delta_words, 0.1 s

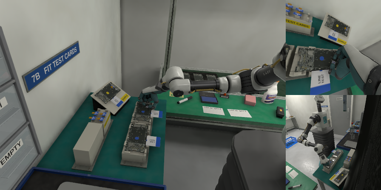R 41 545 794, -10 99 -10, -81 -2 58, 7, tips 17 31 106, 18 63 108, 7 43 74, -10 40 66, -22 39 59. Base. Camera 594, 2 51 86, 100 -4 0

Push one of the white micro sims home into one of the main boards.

R right 0 ccw 2 close 1t500500500i500500500m500500500r500500500l500500500 B500500500
